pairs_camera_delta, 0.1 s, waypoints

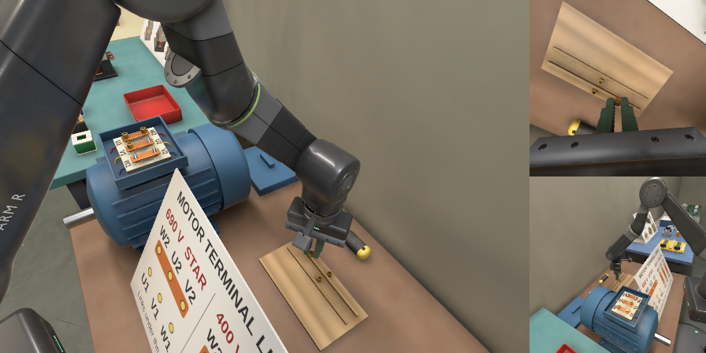R 98 150 643, -1 71 70, -92 -28 28, 9. Base. Camera 629, 1 -71 -70

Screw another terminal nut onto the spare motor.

position x=-43 y=-65 z=-31 rotation rx=+0.3 ry=-17.8 rz=-17.5 grip=-9 | base forward=+0 left=+0 turn_left=+0.0
